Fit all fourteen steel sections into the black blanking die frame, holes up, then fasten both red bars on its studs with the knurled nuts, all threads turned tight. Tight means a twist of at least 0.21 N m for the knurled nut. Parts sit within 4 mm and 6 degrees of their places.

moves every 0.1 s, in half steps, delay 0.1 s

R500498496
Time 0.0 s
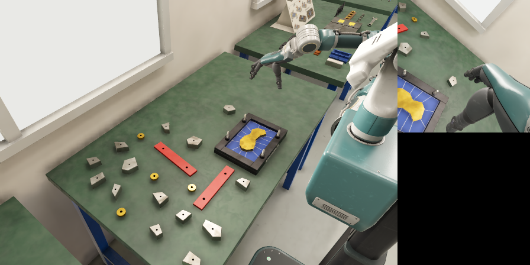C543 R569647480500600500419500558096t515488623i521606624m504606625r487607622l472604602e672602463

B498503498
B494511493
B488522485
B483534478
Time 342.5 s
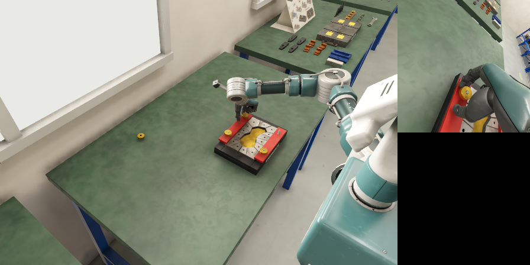C543 R553692482500600499563500578040t515521625i524573625m508581626r490540566l479539559e616627442

R520498473m499494499
R514500469i499494500
R504500468i498491500
R492500468i498489499
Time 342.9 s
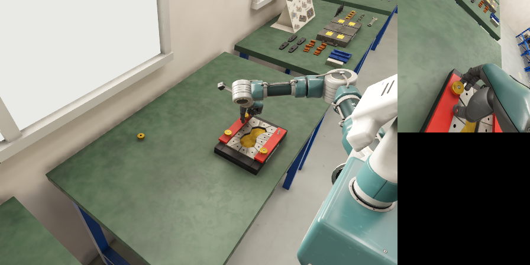C543 R557692478500600500563500578041t515521625i525580626m506574626r490540566l479539559e620627441

R482500473i499487499e484494503
R471500482i500487498e476494504
R465498490i501489498
R466498502
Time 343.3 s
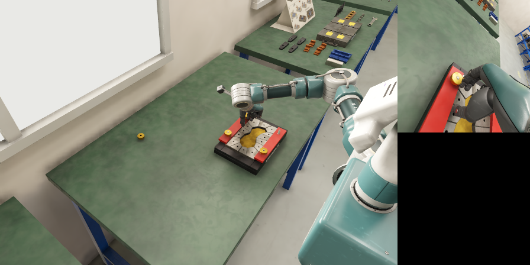C543 R556693473501600499564500577036t515521625i522571625m506573626r490540566l479539559e618626441

R475500510i501503501
R479498513i501506501m501500500
R475500518i500506501
R475502524
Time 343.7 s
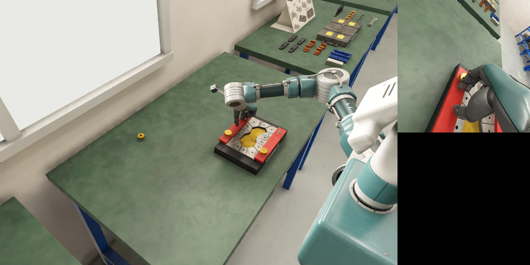C543 R550692475501600499563500577033t515521625i524569625m504570625r490540566l479539559e613627442

R482504527i500502500m502507502
R492504529m502508502
R500502528m502509502
R508500530m501510502
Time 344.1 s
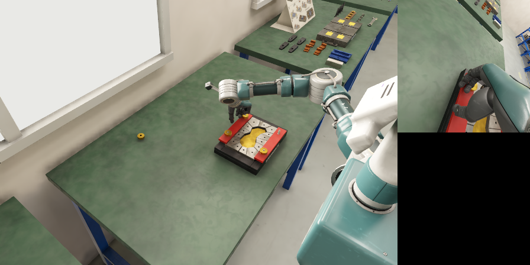C543 R545692480501600499563500578034t515521625i524573625m506568624r490540566l479539559e608627442

R516498529
R527496518m499499500
R536498506m499496500
R541498489
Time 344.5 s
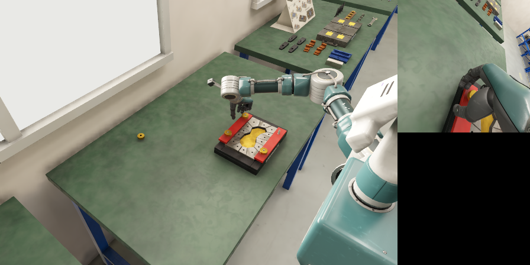C543 R548693486501600499563500578038t515521625i524573625m507577626r490540566l479539559e610627442

R539498480
R525496482
R509496491
hold
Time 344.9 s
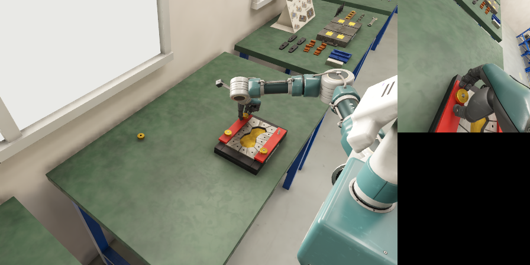C543 R556692484500600499563500578037t515521625i524573625m506573626r490540566l479539559e618627441

hold
R500498496502484500500
R502498496502464500500e530492496
R504498496502438500500
